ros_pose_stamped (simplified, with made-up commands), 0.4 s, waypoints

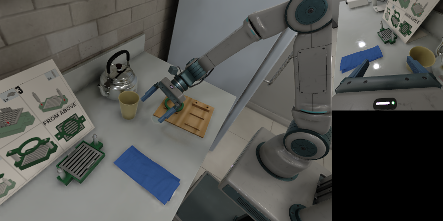R 521 238 143, 16 80 -58, 98 -19 1, 110. Camera 228 601 646, 37 -58 -73, -73 -67 16
pose: {position: {x: 0.5207, y: 0.2376, z: 0.1425}, orientation: {x: -0.683, y: -0.567, z: -0.359, w: 0.288}}
gripper: {position: 0.1098}

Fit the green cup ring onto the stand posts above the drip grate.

pose: {position: {x: 0.5296, y: 0.0894, z: 0.1190}, orientation: {x: -0.639, y: -0.616, z: -0.335, w: 0.316}}
